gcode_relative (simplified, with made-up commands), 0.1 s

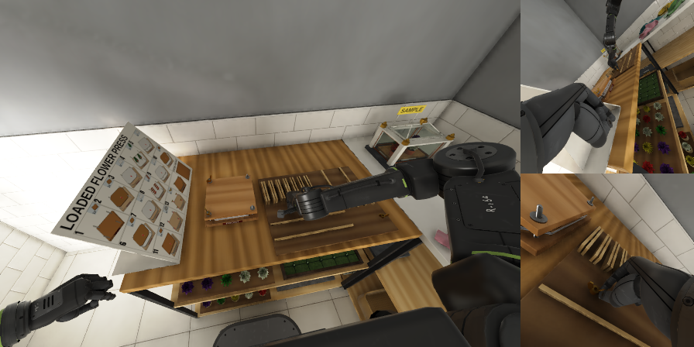R 455 -181 848, -1 0 -100, 100 -6 -1, 0, tips 12 35 104, 14 46 105, 5 37 56, -8 34 51, -18 33 46. L 266 319 907, 20 -34 -92, -46 80 -39, 0, tips 17 -37 68, 15 -40 104, 5 -37 63, -9 -34 56, -19 -33 51. Base. Head -10 46. Camera 132 -13 1397, 69 -12 -72, -17 -99 0

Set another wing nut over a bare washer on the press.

T1 G91 G1 X2.1 Y1.8 Z6.0 A0.0 B0.3 C-0.2 S0.0
T2 G91 G1 X0.0 Y0.0 Z0.0 A0.0 B0.0 C0.0 S0.5
